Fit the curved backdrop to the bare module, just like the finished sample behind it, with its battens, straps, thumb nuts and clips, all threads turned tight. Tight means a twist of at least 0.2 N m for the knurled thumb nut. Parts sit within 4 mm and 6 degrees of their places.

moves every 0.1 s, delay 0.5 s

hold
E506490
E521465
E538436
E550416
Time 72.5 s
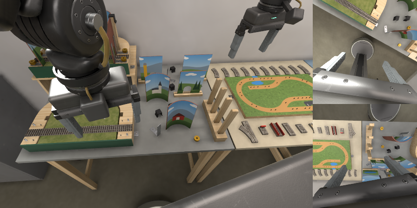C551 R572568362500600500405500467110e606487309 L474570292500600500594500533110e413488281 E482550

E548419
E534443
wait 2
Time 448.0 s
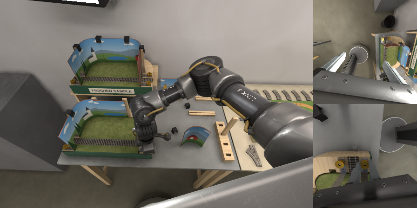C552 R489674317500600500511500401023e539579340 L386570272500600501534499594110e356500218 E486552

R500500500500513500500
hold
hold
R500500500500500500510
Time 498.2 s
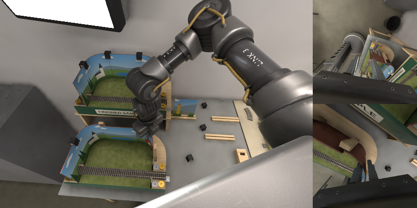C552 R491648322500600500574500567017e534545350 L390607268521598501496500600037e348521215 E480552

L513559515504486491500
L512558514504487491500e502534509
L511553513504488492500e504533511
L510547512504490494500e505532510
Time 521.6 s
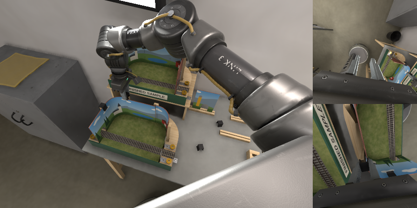C552 R461637368500600500472500404023e512544341 L382570260500600501524499597031e358500203 E480552

R500505500
R500506500
R500506500
R500505500
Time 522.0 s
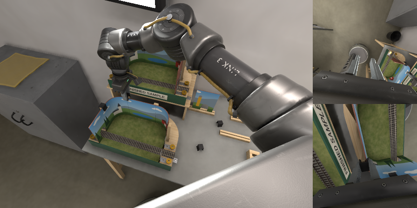C552 R462640369500600500472500404023e512546341 L382570260500600501524499597031e358500203 E480552

R500503500
hold
hold
hold
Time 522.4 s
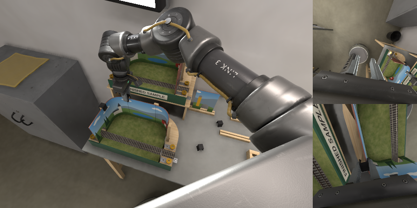C552 R462642369500600500472500404023e512548341 L382570260500600501524499597031e358500203 E480552

R500501500500500500515
R500500500
hold
hold
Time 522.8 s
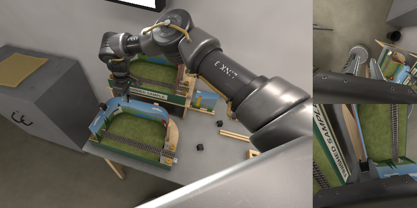C552 R461643370500600500472500404023e511549341 L382570260500600501524499597031e358500203 E480552

hold
hold
hold
hold
R500492500
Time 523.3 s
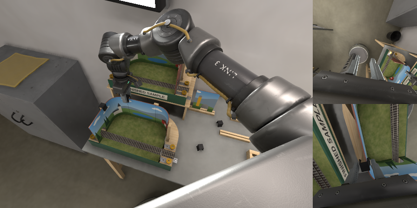C552 R461643369500600500472500404038e511549340 L382570260500600501524499597031e358500203 E480552

R500484499
R499475497500496500500
R499472493500490500500
R497478483500476500500
R495487473500462500500e502477498
R496493467500454500500e502476497
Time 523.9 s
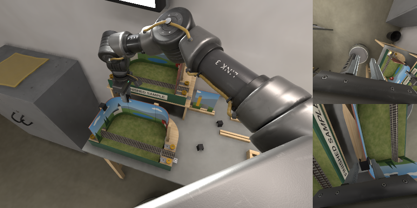C552 R461641369500600500472500404038e512548341 L382570260500600501524499597031e358500202 E480552

R501495465500452500500e503476497
R508496466500450500500
R515497469500450499500
R522496473499450499500
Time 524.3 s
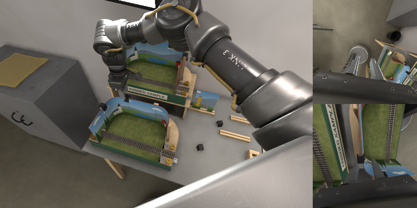C552 R460631364500600500496500400038e513539341 L382570260500600501524499597031e358500203 E480552

R527496478499451500500
R531496484499450500500e526486507
R534497488500450500500
R535497492500451500500e529493508
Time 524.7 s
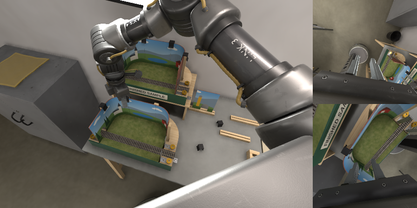C552 R462629350500600501562501422038e516529340 L382570260500600501524499597031e358500203 E480552

R536496495500450500500e530492507
R535497497499450500500e532496508
R536497499499450499500e532497507
R536497501500450499500e536501508
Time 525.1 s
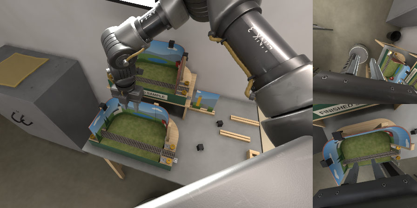C552 R474628342500600500598500483038e523522342 L382570260500600501524499597031e358500203 E480552

R535496502500450500500e536501506
R534496503500452500500e537501505
R531497503500456500500e534504504
R524498503500465500500
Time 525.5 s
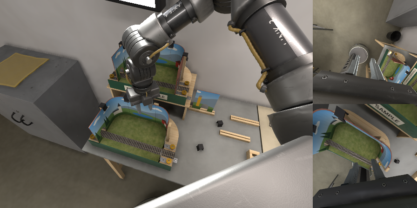C552 R488627340500600500585500552038e535518345 L382570260500600501524499597031e358500203 E480552

R517499502500476500500
R508499501500488499500
R502500500500496499500
hold
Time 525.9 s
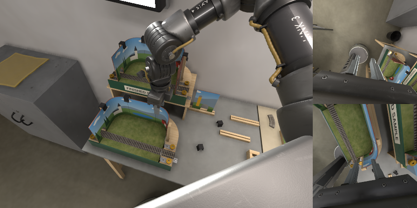C552 R503625341500600500531500595038e551519348 L382570260500600501524499597031e358500203 E480552

R500500500
B500500499
B500500490
B500500474
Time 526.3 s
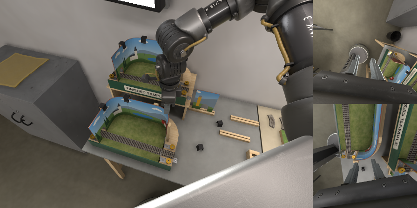C552 R509624342500600500502500600038e558519348 L382570260500600501524499597031e358500203 E480552

L501500501 B500500456
R503500501 B500500443
L503499503 B500500437
B500500439
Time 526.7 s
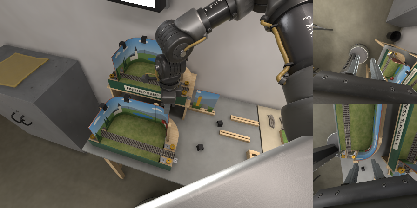C552 R509625342500600500502500600038e558519349 L382570260500600501524499597031e358500202 E480552

B500500448
B500500462
R497499498500500500500 B500500480
L497501497
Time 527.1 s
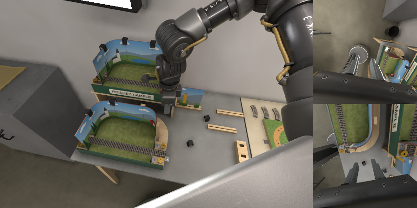C552 R509624342501600500502500600038e556519350 L382570260500600501524499597031e359500199 E480552

R497500499 L497501497
hold
hold
L502499501
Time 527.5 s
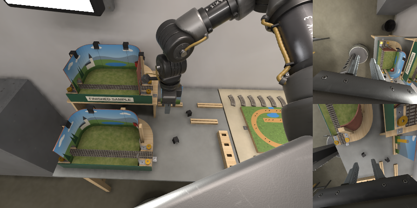C552 R509625342500600500502500600038e557519348 L382570260500600500524500597031e357500202 E480552

hold
hold
hold
R500500501
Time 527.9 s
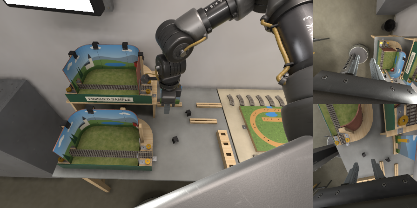C552 R509624342500600500502500600038e559519349 L382570260500600501524499597031e358500203 E480552

R501501507
R503503515500500500493
R505507527e509512504
R507511538e512520506
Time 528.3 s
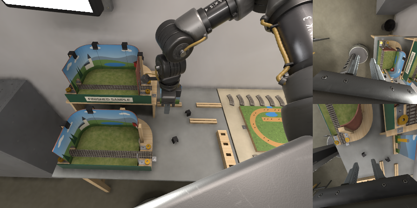C552 R509625342500600500502500600038e558519348 L382570260500600501524499597031e358500203 E480552

R509516549
R511519557e505525506
R511520559e501528506
R511519559501499500500e497528505
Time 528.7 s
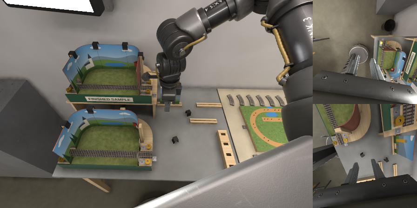C552 R509625347500600500502500600032e560520349 L382570260500600501524499597031e358500203 E480552

R510518555e489528505
R509517550
R506516540
R505516531e483522501
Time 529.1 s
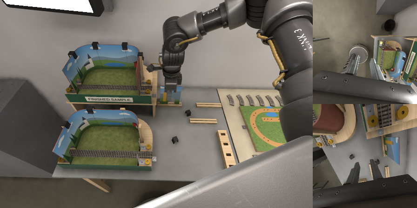C552 R513632368500600500502500600031e563529351 L382570260500600501524499597031e358500203 E480552

R503513521e489522501
R502511513e491515500
R501505506
hold
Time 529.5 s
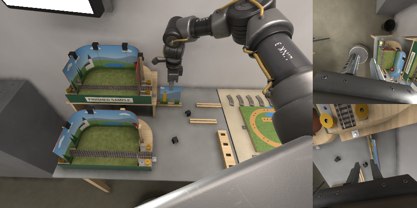C552 R517641390500600500501500600031e558541353 L382571260500600501524499597031e358500203 E480552

R500500500
hold
R500501500
R500506503
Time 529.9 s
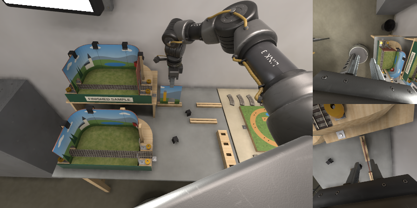C552 R518645398500600500501500600031e553548353 L382570260500600501524499597031e358500202 E480552

R501512505
R500519503
R500523499
R500523496
R500519496
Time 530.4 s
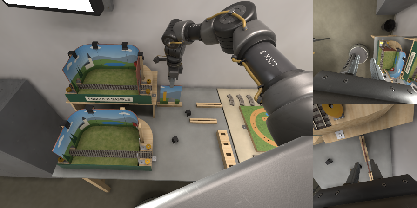C552 R518645398500600500501500600031e552549353 L382570260500600501524499597031e358500203 E480552

R500511497
hold
hold
R500500500500500500469
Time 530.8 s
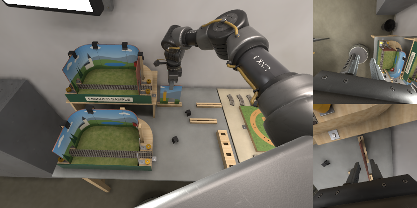C552 R518652399501600500501500600031e550554353 L382570260500600501524499597031e358500203 E480552

hold
hold
hold
hold
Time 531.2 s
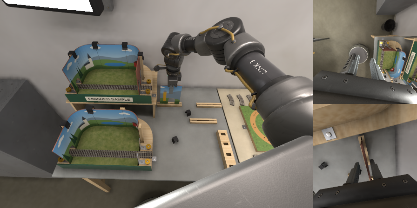C552 R518658398500600500501500600031e549558353 L382570260500600501524499597031e358500203 E480552

hold
R500498500
R500494500
R500487500
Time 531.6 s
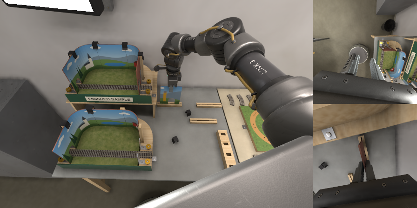C552 R518658398500600500501500600003e549558353 L382570260500600501524499597031e358500203 E480552

R500476500
R500467500
R501463499
R501466499
R500472500
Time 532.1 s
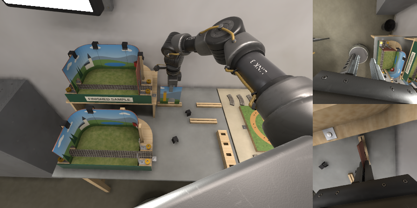C552 R518657398501600500501500600003e549557353 L382570260500600501524499597031e358500203 E480552

R500482500
R500491500
hold
hold
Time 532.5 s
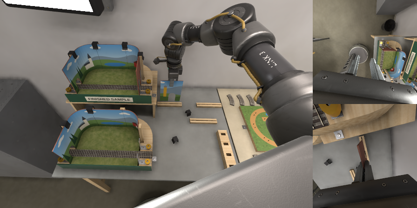C552 R518645398500600501501499600003e553548353 L382570260500600501524499597031e358500203 E480552

R501494495500502500500
R502486488500505500500
R502476480500510500500
R501468471500513500500
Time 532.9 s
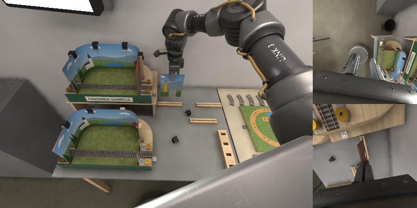C552 R518636398500600501501499600003e554542353 L382570260500600501524499597031e358500203 E480552

R497459464500517500500
R491455458500520500500e518466492
R483459451499523500500e507460490
R476468446499526500500e498466491
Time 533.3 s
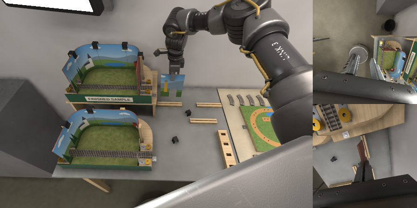C552 R518634395501600501504499600003e557540353 L382570260500600501524499597031e358500202 E480552

R471476444499529500500e488472492
R468481445499529500500e480478494
R465482446498529500500e474483495
R462482446499530500500e468481493
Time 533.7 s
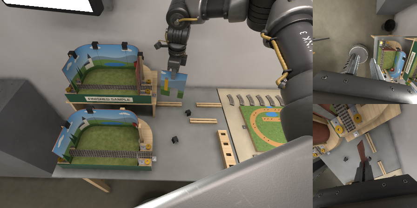C552 R517618381500600501528499596003e566529351 L382570260500600501524499597031e358500203 E480552

R462482448499530500500e462477489
R460483447499530500500e459480488
R460486449499529500500e458488489
R461491452500528500500
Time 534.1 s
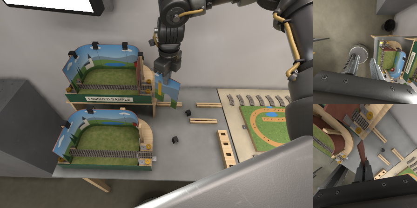C552 R507607359500600501562499578003e563517348 L382570260500600501524499597031e358500203 E480552

R465497459500525500500
R471505467499521501500
R480519478499515501500
R488534486500509500500
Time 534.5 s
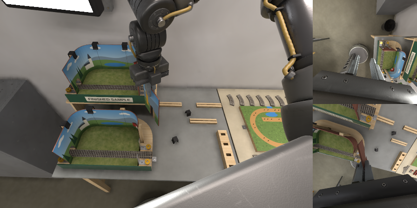C552 R491600337500600500589499545003e548509343 L382570260500600501524499597031e358500203 E480552

R494550492500505500500
R496558496500503500500e480542508
R497559497500502501500e484542507
R499555497e487539505
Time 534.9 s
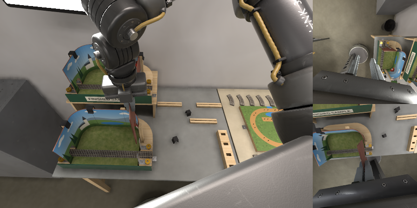C552 R477598319500600500599500511003e532508339 L382570260500600501524499597031e358500203 E480552

R505545497500501500500e495535506
R510534498e503533508
R511523500
R510515500
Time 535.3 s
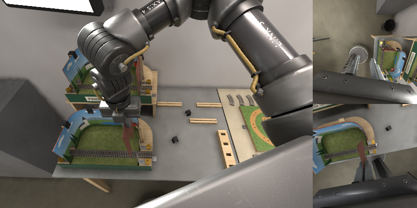C552 R473617315501600500600499501003e522522341 L382570260500600501524499597031e358500203 E480552

R506507500
hold
hold
hold
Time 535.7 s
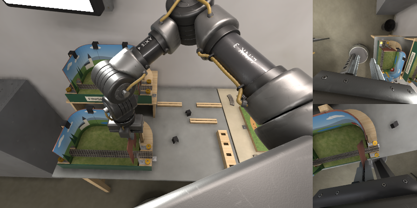C552 R475637313500600500600500499003e519538344 L382570260500600501524499597031e358500203 E480552

hold
R502500501
R504500501
R505500501500500501500
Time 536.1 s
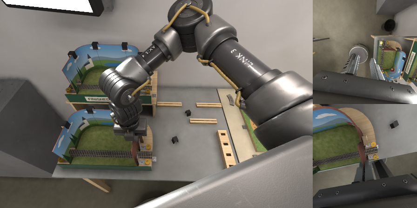C552 R477641313500600500600500499003e520542344 L382570260500600501524499597031e358500203 E480552

R504501501
R502502501
R500504501
R499505501
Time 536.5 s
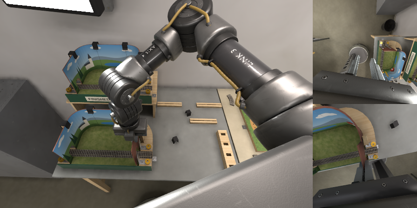C552 R477641314500600500600500499003e520542345 L382570260500600501524499597031e358500203 E480552

R500505500
R500505499
R500506499
R500506500
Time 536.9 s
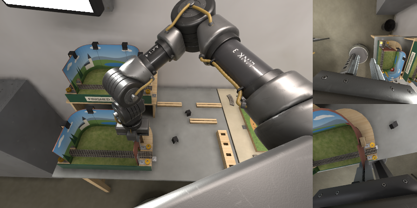C552 R479641314500600500600500499003e522542346 L382570260500600501524499597031e358500203 E480552

R500506500
R500506501
R500506500
R500505500
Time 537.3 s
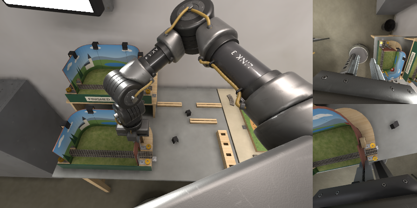C552 R479644314500600500600500499003e521544345 L382570260500600501524499597031e358500203 E480552

R500505500
R500504500
hold
R500500500
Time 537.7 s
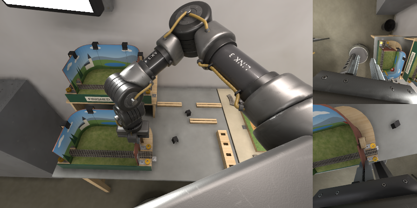C552 R478646314500600500600500499003e521546346 L382570260500600501524499597031e358500203 E480552

hold
hold
hold
hold
